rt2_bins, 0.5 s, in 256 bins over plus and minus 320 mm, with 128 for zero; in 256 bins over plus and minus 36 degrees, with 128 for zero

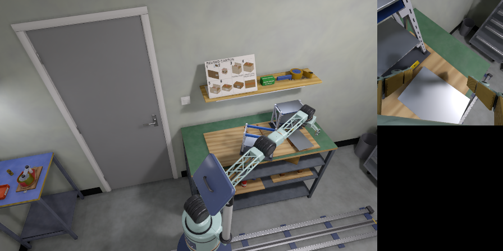R -1195 140 122, -42 -1 -91, -2 100 0, 169. Base. Camera 530 604 1678, -47 -56 -68, -72 69 -8

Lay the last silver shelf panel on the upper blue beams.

0 132 128 127 122 131 187 10 128 128 128
